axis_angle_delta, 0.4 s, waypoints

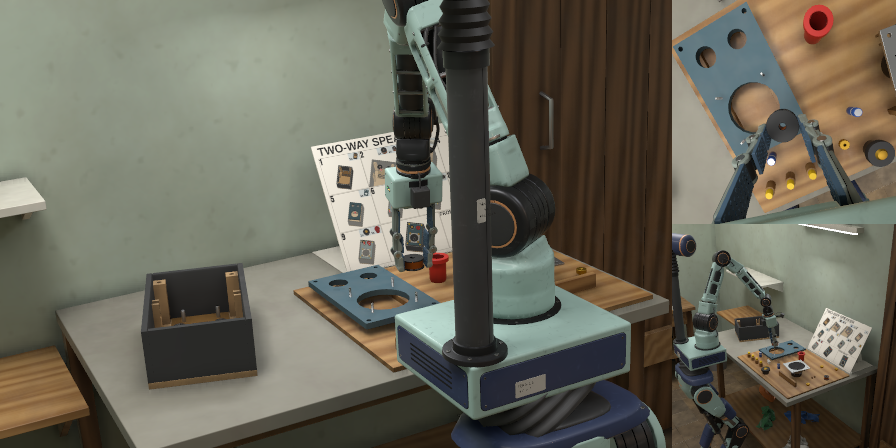R 442 -60 127, 16 -4 -99, -21 -98 1, 42. Base. Camera -1165 812 796, 87 -39 -31, -43 -90 -7

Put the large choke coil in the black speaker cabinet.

position: 6.4 12.6 1.5; rotation: 0.07 -0.04 1.00 6.5; gripper: 3.0
base: 0.0 0.0 0.0
